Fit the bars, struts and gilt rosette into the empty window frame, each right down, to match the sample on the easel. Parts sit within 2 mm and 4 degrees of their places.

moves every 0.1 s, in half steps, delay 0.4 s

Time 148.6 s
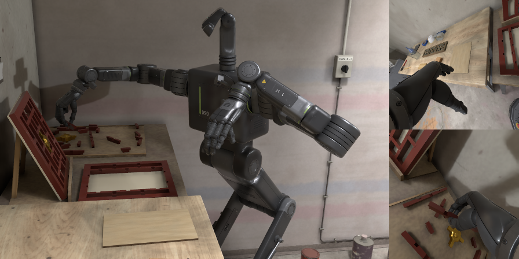C518 R370637688499600502423501437007t515535624i524557626m506558625r490541557l479541552e445595753 L522609546500600500569500572096t515512623i521394624m504394625r487393622l472396602e602596532

R578488447502432498500
R574490443502432498500e476502487
R570494440500432498500e465500479
R564496436500434500500e459494471
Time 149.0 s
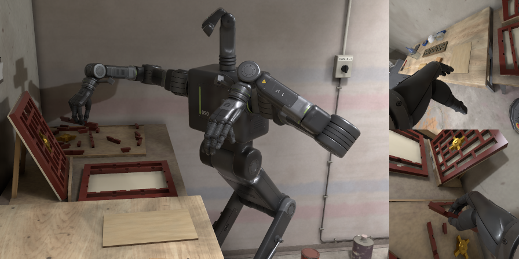C518 R388633681498600503457502410007t515535624i524557626m506558625r490543556l478542551e450596756 L522609546500600500569500572096t515512623i521394624m504394625r487393622l472396602e602596532

R558498432502434500500e449486464
R554500428502434500500
R547502424502436500500
R543504418500434500500
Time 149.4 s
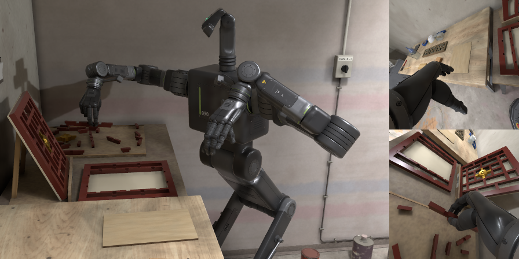C518 R402632670497600503501503400007t515535624i524557626m506558625r490543556l478542551e446596754 L522609546500600500569500572096t515512623i521394624m504394625r487393622l472396602e602597532

R537506417500434500500
R533508413500434500500
R529510409500436502500e426474396
R523512405500436502500e432472380
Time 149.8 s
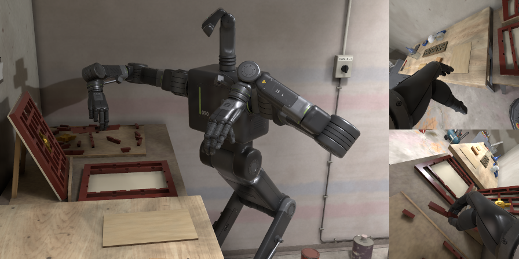C518 R412632656495600502544504410007t515535624i524557626m506558625r490543556l478542551e435593746 L522609546500600500569500572096t515512623i521394624m504394625r487393622l472396602e602597532

R517514401500436502500
R512520398500434500500
R508524394498434502500
R502532390498436502500
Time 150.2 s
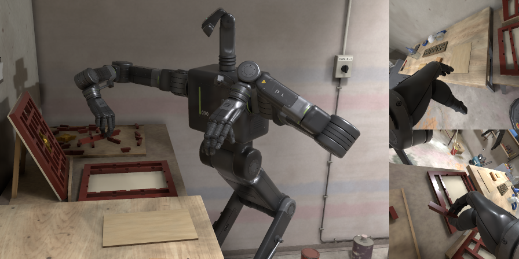C518 R419634639494600500578505438007t515535624i524557626m506558625r490543556l478542551e421589728 L522609546500600500569500572096t515512623i521394624m504394625r487393622l472396602e602596532

R498540388498436502500
R496552398498444502500e501516350
R495560414498452502500
R496560448498470502500
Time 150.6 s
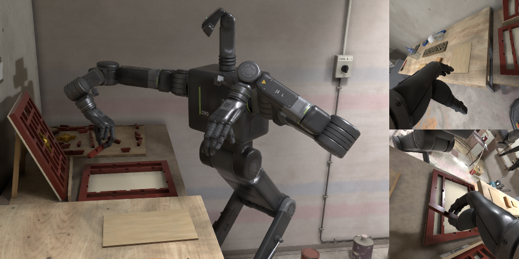C518 R420638619494600497597506478007t515535624i524557626m506558625r490543556l478542551e410586701 L522609546500600500569500572096t515512623i521394624m504394625r487393622l472396602e602596532

R497552478
R498528498
hold
hold
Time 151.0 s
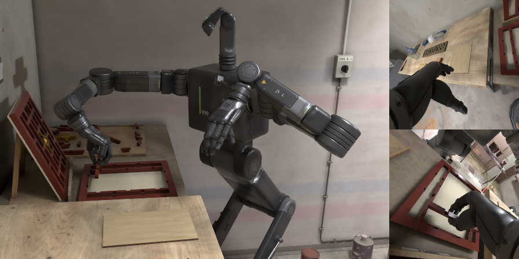C518 R420649600495600495599506514007t515535624i524557626m506558625r490543556l478542551e410589672 L522609545500600500569500572096t515512623i521394624m504394625r487393622l472396602e603596532

R500498502
hold
hold
R502498502500498500500
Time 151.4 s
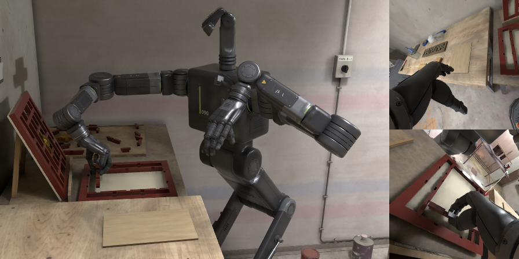C518 R419654598495600494598506516007t515535624i524557626m506558625r490543556l478542551e411593667 L522609546500600500569500572096t515512623i521394624m504394625r487393622l472396602e603596532

R500498506
R500498506
hold
hold
hold
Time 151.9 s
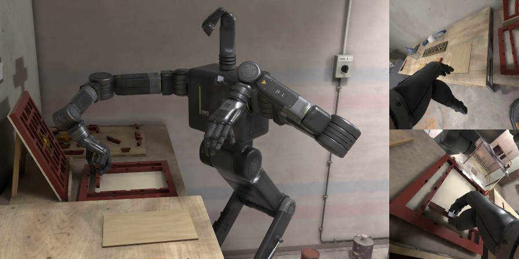C518 R419654598495600494598506517007t515535624i524557626m506558625r490543556l478542551e411593667 L522609546500600500569500572096t515512623i521394624m504394625r487393622l472396602e603596532

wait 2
R502496504498510500500
R502498504498516500500
R502506504498514500500
R502516504
R500520502
